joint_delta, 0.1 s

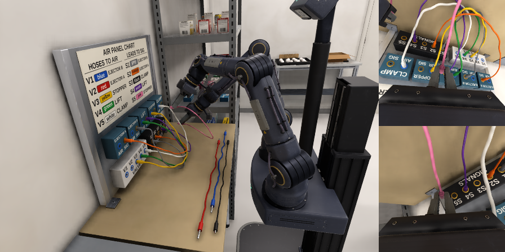R joints -16 17 -22 115 -108 0 119, 553 -237 939, 74 10 -66, 21 90 37, 11. L joints -52 38 -4 69 -48 73 73, 527 -65 1101, 61 18 -77, -28 96 0, 11. Torso joints 431. Base. Camera 212 873 1441, 24 -88 -42, -97 -23 -7

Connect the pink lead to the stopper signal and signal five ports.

R477548439436505382475489 L537556524432506447418489 B500500500
